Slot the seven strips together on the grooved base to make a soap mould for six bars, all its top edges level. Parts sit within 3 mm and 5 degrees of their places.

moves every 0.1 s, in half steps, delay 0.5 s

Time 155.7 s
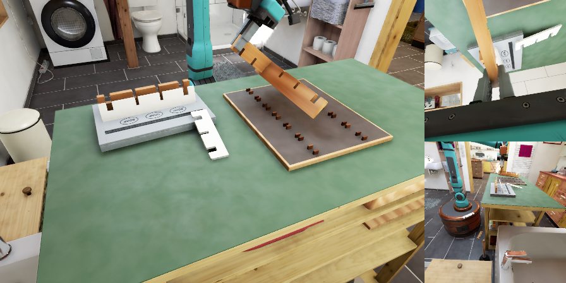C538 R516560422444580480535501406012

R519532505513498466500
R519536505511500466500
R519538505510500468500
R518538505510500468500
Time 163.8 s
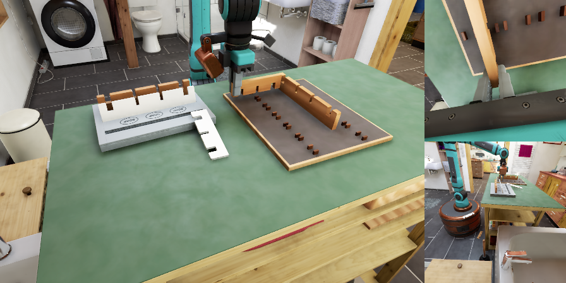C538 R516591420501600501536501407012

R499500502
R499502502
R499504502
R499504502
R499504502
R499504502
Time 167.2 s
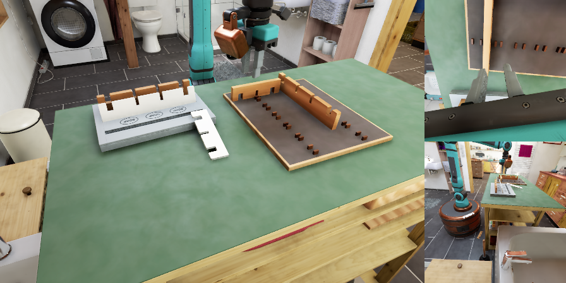C538 R528575418500600501569501428029

R548498493500448500500
R550498494499448498500
R550498492499446498500
R552498493499446498500
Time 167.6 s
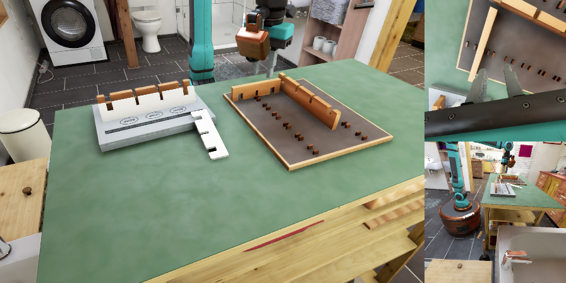C538 R536575417500600501587500450029

R552498493500446500500
R552498493500446500500
R552498495500446500500
R550500492498448498500
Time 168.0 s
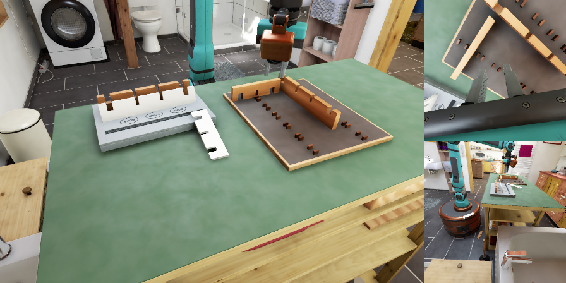C538 R543575415500600501597501476029

R551502494498450498500
R550504493498458498500
R546504494500466500500
R539506494500478500500
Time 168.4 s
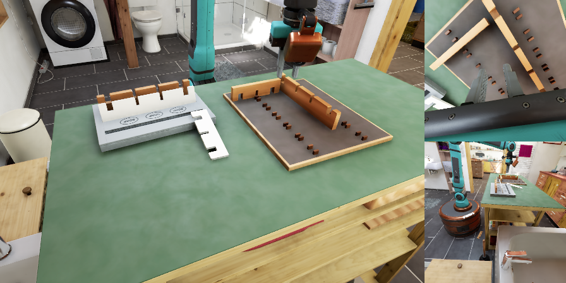C538 R551575414499600501600501504029

R526510498
R513510500
hold
R501500503
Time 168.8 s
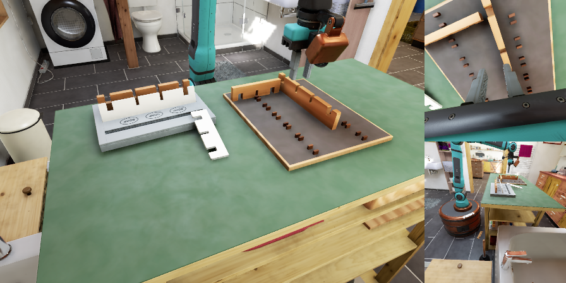C538 R559575413500600500596500529029

hold
hold
hold
E500499
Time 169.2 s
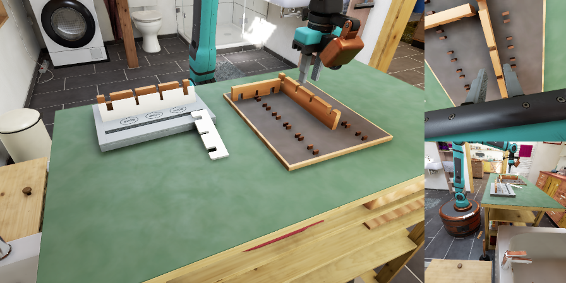C538 R564577412499600500593500536029

E500491
E500481
E500477
hold
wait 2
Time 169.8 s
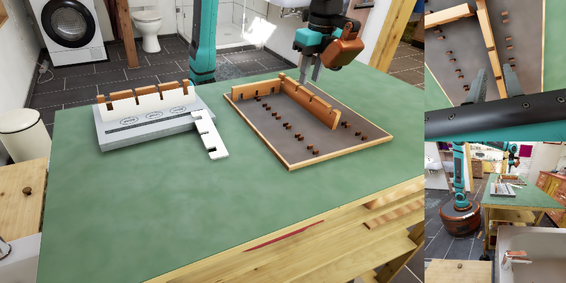C538 R564577412500600500593500536029

hold
hold
hold
hold
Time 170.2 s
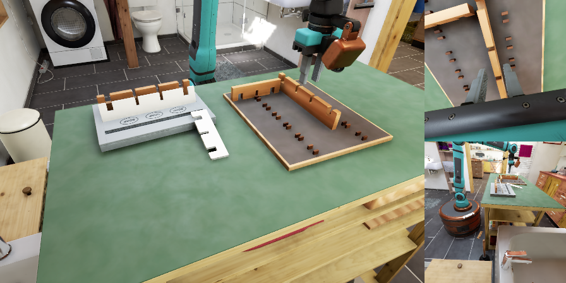C538 R564577412500600500593500536029

R497506501
R497514501
R497530501
R499542502
R499546502
R499546504
R499534502
R497524503
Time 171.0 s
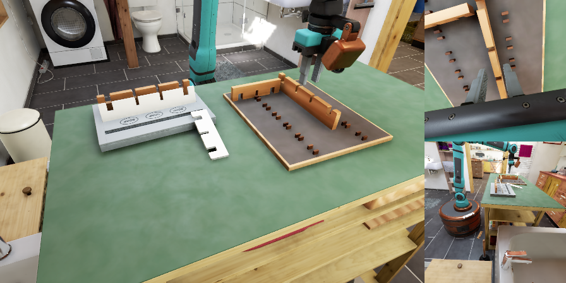C538 R564579412500600500593500536029

hold
R497504501
hold
R499498502500500500471
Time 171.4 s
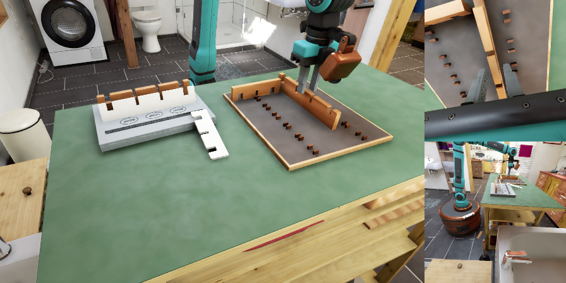C538 R564586412500600500593500536029

hold
hold
hold
hold
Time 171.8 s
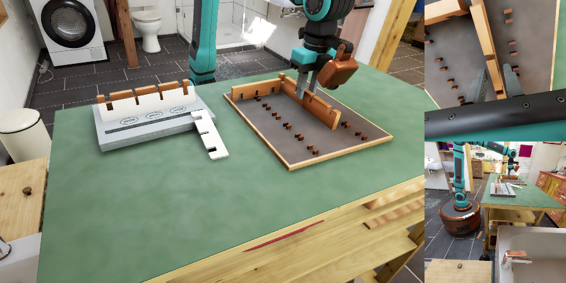C538 R564588412500600500593500536029

hold
R499484502
R499468502
R499440502
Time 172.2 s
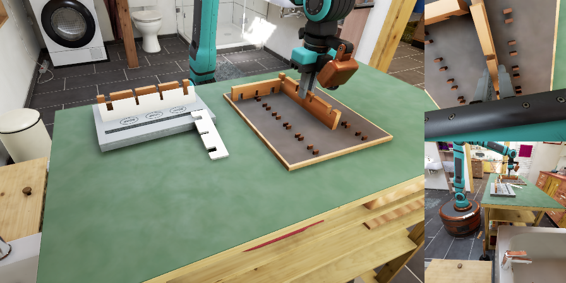C538 R564588412499600500593500536012

R497418501
R489410500
R477416498500498500500
R452432492500490500500
R424448485500480500500
R407462480500468500500
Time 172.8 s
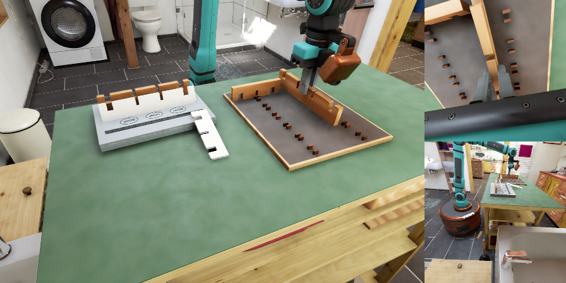C538 R564582412499600500593500536012

R398474478500458500500
R398482477500452500500
R398486478500448500500
R397490479500446500500
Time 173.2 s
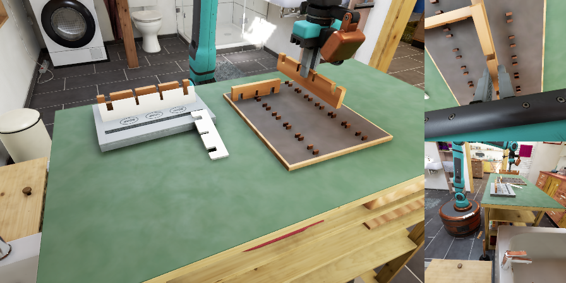C538 R559571411500600500592500540012

R397492478500446500500
R396494479499446502500
R395494478499446501500
R397496479498444501500
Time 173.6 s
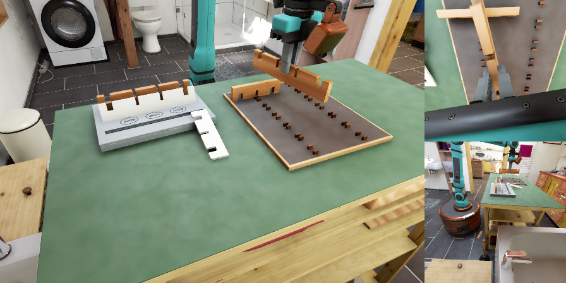C538 R544568407500600500580500560012

R398496477500444500500
R398498478500444500500
R399496478501446502500
R398498478501446502500
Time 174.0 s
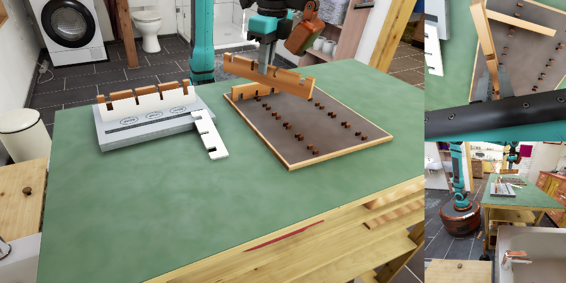C538 R529567403500600500560500580012

R398496478501446502500
R398498478500446500500
R397498477500446500500
R398498478498446500500
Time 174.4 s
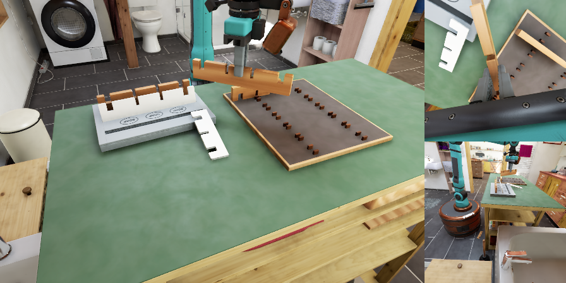C538 R513567400500600500535500594012

R398500479500446502500
R398500478500446502500
R397502478500446502500
R396506477500450502500
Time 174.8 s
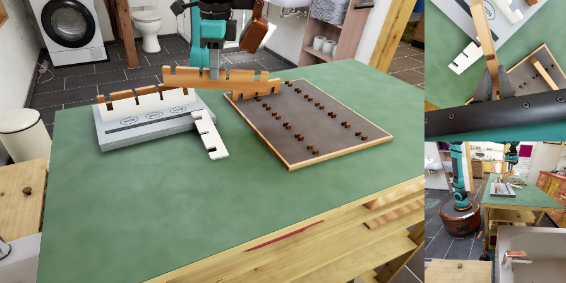C538 R498567396500600500507500600012

R398508478500458502500
R414514481499472502500
R433520487500484500500
R460522493
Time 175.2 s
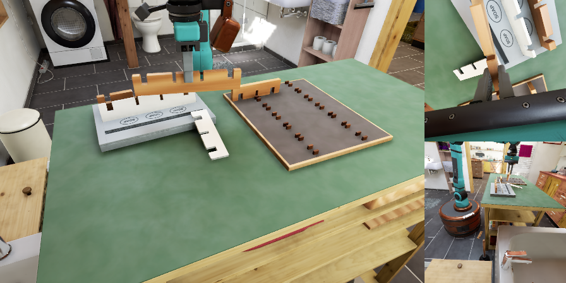C538 R483568392500600500479500598012

R479518498
R494510499
R499504502
hold
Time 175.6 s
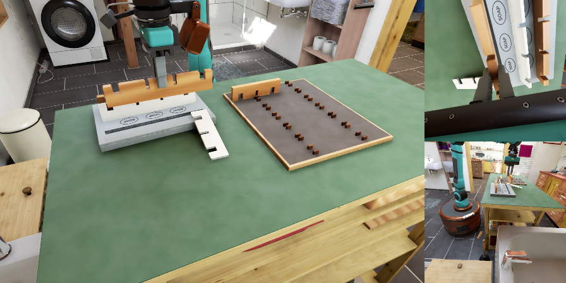C538 R469570389499600500461500592012

hold
hold
hold
hold
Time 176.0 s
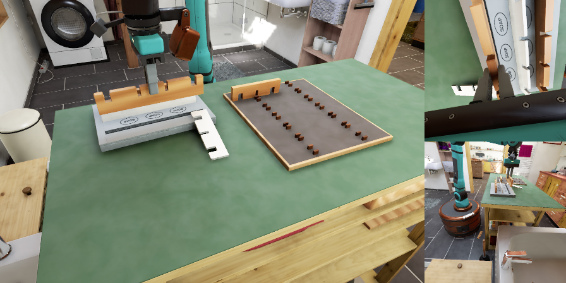C538 R466573388500600500460500592012

hold
R504496502
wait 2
R502506505498500499500
R501516507495500496500
R501534507491500492500
R503546503488500488500
R502548501489500491500
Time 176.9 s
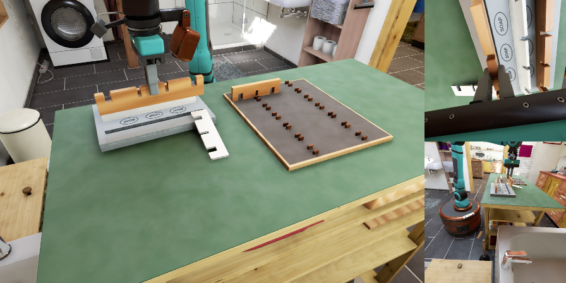C538 R466573388500600500460500592012

R502542501491500492500
R502532501
R501522503
R500516504
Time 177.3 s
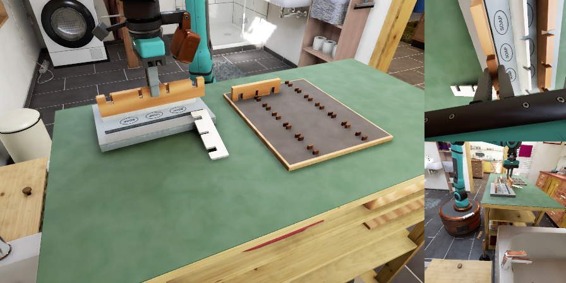C538 R467576389502600497460503592012

R498510504
R497506503
R497504503502498501500
R496504500505498504500
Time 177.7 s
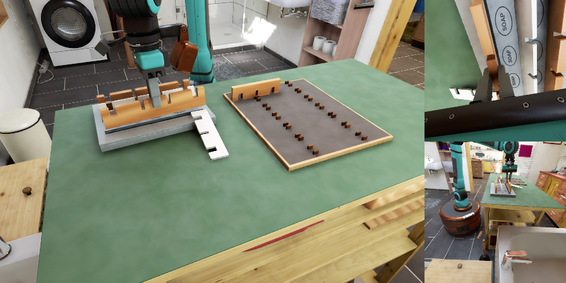C538 R467582389506600493460509591012

R496504500507500505500
R498506499508500508500
R501506498508500508500
R503506499507500510500
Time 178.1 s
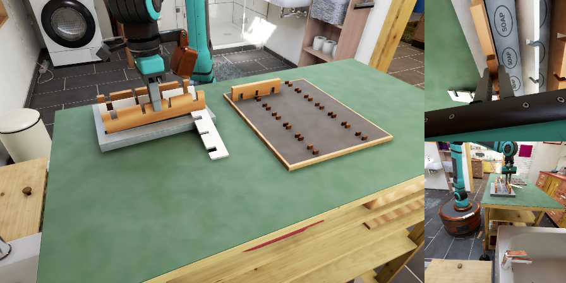C538 R467584389506600493460509591012

R504506500506500507500
R504504502504500506500
hold
R502500501
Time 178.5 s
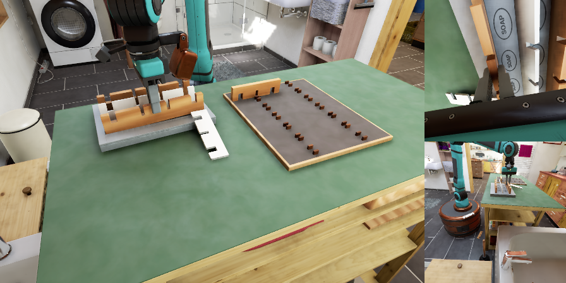C538 R466586389504600496460505591012

hold
hold
R501498503500500500500
hold
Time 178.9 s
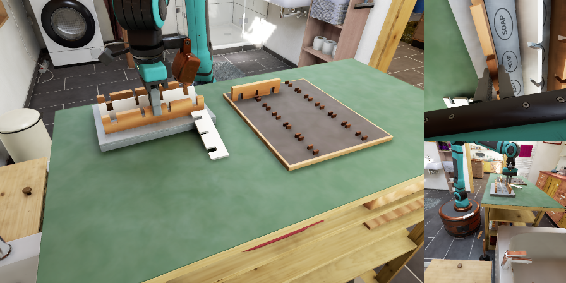C538 R466587389500600499460501591012

hold
hold
R501498503500500500516
hold
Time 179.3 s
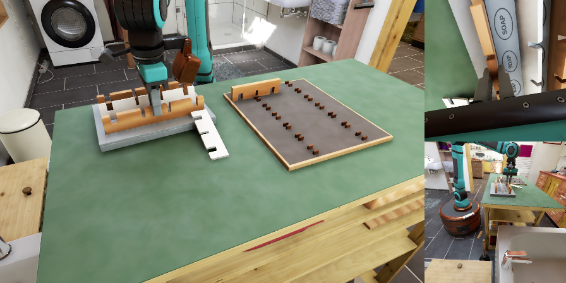C538 R466587389500600499459500591012

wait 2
R500496500
R500490500
R500482500
R501472503
R501464503
R501458503
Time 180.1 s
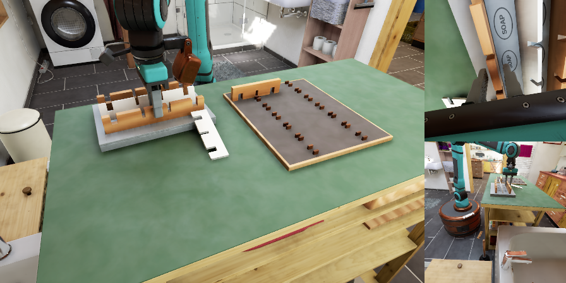C538 R467587389500600499459500591028

R500458504
R498464510
R492472523
R482478540
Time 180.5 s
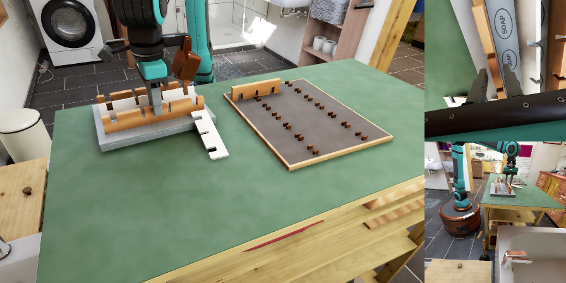C538 R466584389500600499459500591028

R475486557
R470492568
R471498566
R476502553
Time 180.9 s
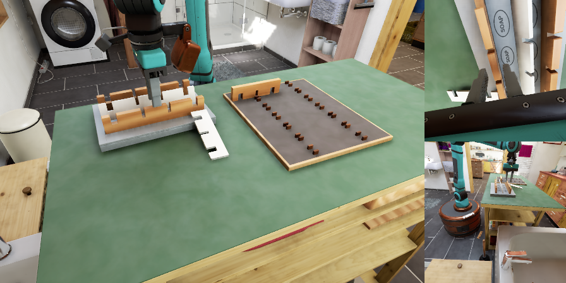C538 R466579389500600499459500591028

R483510538
R492514523
R497520512
R500524504
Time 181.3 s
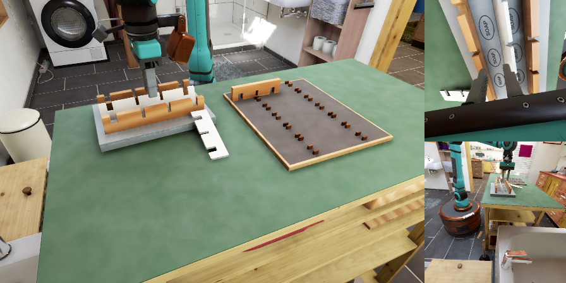C538 R462577398500600499459501591028

R501528503
R501532503
R501530503
R501526503
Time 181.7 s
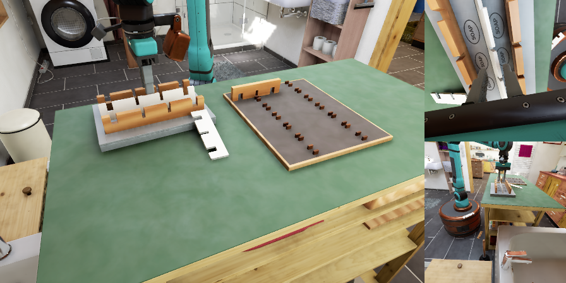C538 R460579403500600499459501591028

R500518500
hold
hold
R501500503
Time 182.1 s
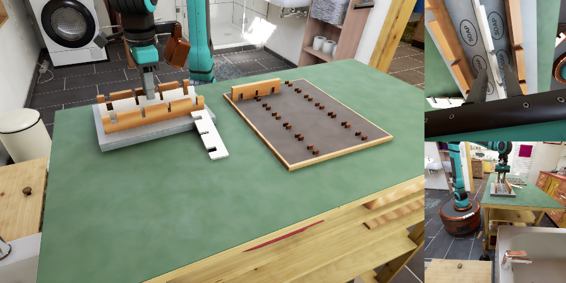C538 R460584403500600499459500591028

hold
hold
R503498499
R503498493501500498494
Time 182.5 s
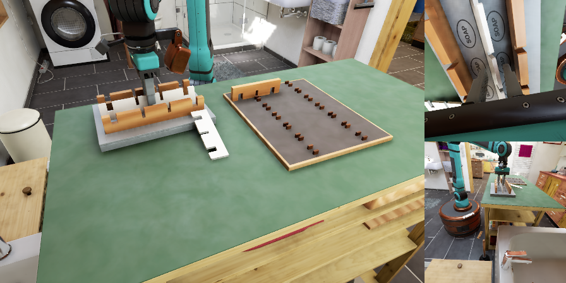C538 R460586403500600499459500591028

R505498489
R506500487
R506498492500500500500
hold
R503496499
R500496500500500500493
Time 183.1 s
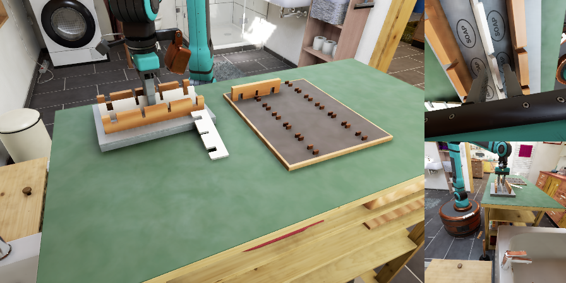C538 R460586402500600500459500591022

R500498500
hold
hold
R501498503500500500485
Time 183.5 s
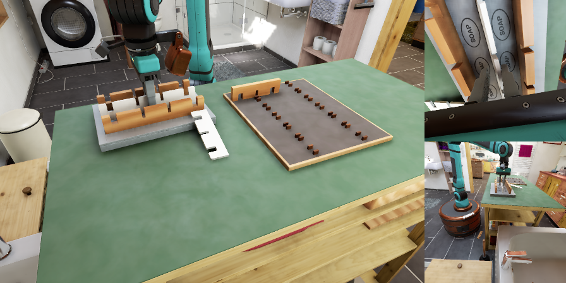C538 R461587401500600500459500591022

hold
hold
hold
hold
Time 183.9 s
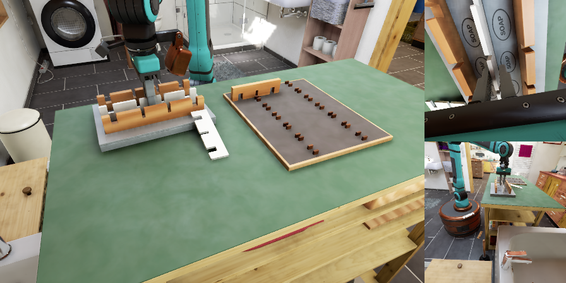C538 R461587400500600500459500591015

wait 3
R501498503499500502516
hold
hold
R499498502500500500500
R500492500
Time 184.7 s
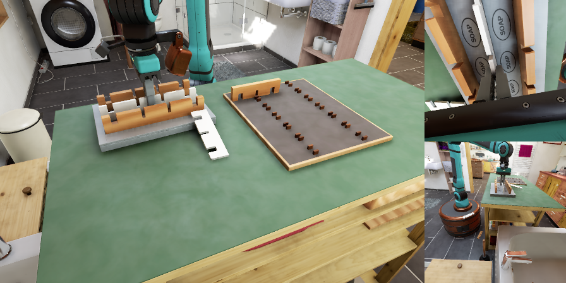C538 R461587400500600500459500591005

R500478500
R504462502
R505444504
R521442512
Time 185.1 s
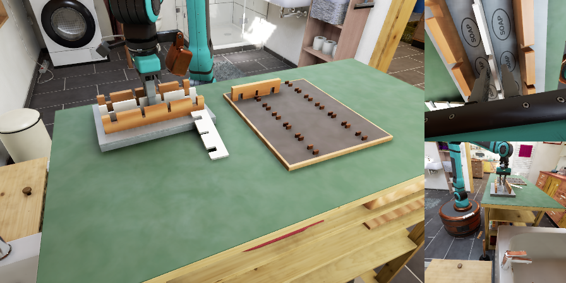C538 R461587401500600500460500591021

R544448519
R577460530500500500506
R607472541500502500500
R630480547
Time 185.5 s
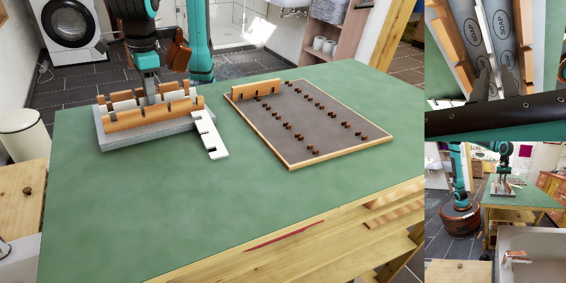C538 R461583400500600500460500591021

R643486552
R648490556500502500500
R650494556
R652496557501504498500
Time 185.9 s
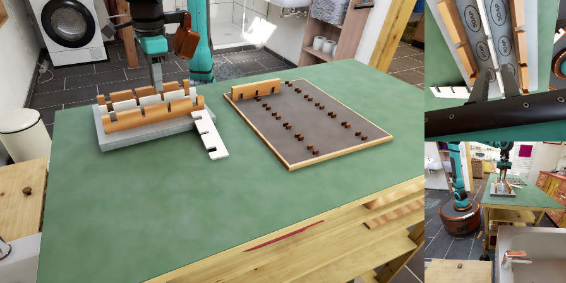C538 R470576404500600500460500591027

R651498558
R652500558
R652502557499502497500
R646504556
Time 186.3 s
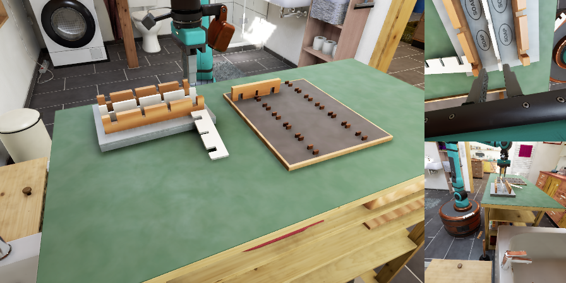C538 R491574411499600500461500592027

R638508552500502500500
R619510546501502498500
R597514537
R567516527
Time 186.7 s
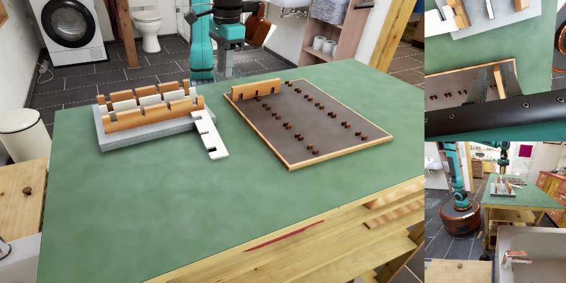C538 R514574420499600500462500593027

R539518516
R519514507
hold
hold
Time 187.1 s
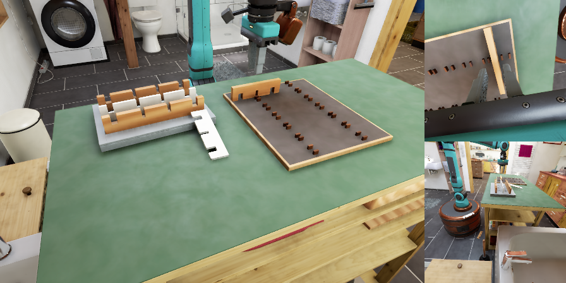C538 R533576427499600500463500593027

hold
hold
hold
hold
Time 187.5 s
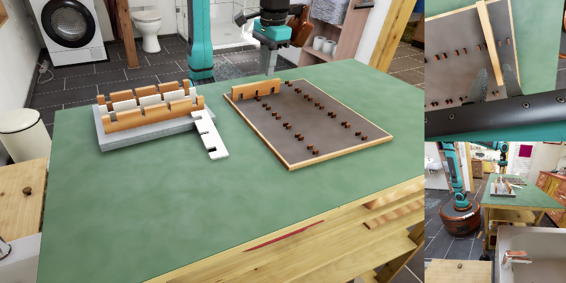C538 R539579428500600500463500593027

R497498501
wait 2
R497506503
R497514503
R497530503
R499542502
R499548502
R499546502
R499536502
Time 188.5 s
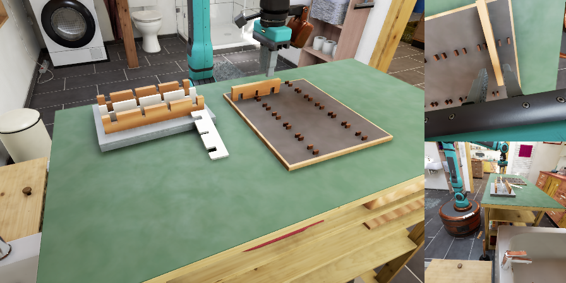C538 R538579428500600500463500593027

R499526502
hold
hold
hold
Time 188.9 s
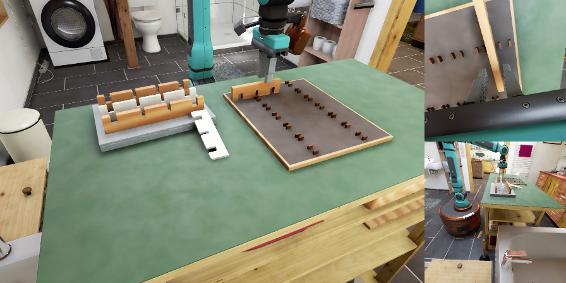C538 R538585428500600500463500593027

R499498502500502500473
hold
hold
hold
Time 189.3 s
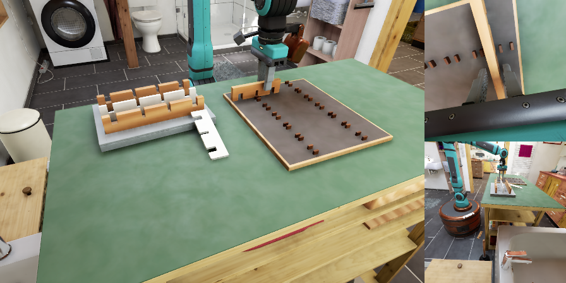C538 R538590428500600500463500593027

hold
hold
R499484502
R497468501
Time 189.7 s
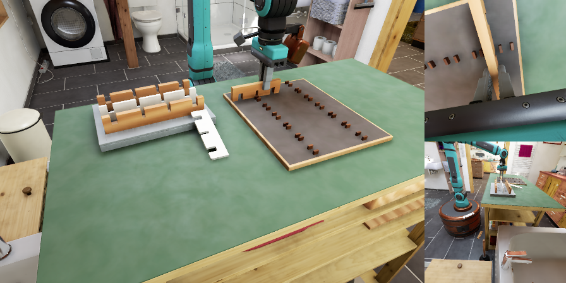C538 R538590428500600500464500593012

R492442499
R481420495
R455410483
R426412469500504500500
R404428459499514502500
R391446454499528502500
